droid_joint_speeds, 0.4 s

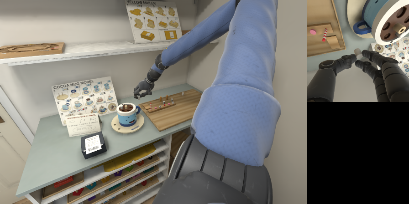R joints 4 124 -37 113 -17 1 63, 629 -783 179, 57 -9 -81, 54 79 29, 3, tips 0 -14 176, 15 20 179, -15 3 175. Torso joints 727. Base. Head -60 32. Camera 97 -87 664, 43 -73 -53, -86 -51 0

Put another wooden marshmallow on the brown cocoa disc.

[-0.43, -0.05, 0.90, 0.32, -0.94, -0.70, 1.49, 1.00, 0.000, -0.003, 0.002, 0.000, 0.000, 0.000, 0.000, 0.000, 0.000, 0.000, 0.000, 0.000, 0.000, 0.00, 0.00]
